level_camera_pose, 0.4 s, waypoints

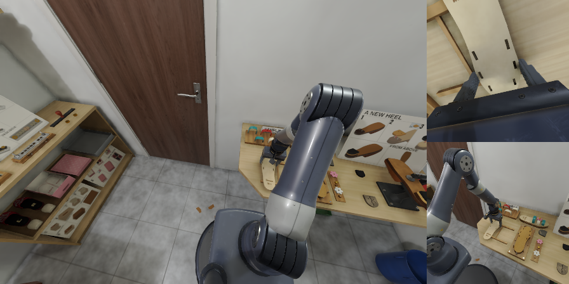R 325 736 414, 0 100 0, -97 0 23, 78. Base. Camera 760, 0 79 61, 100 0 0
R581684354500600500403500523078 B500500500

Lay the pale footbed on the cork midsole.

R582678354500600500403500523068
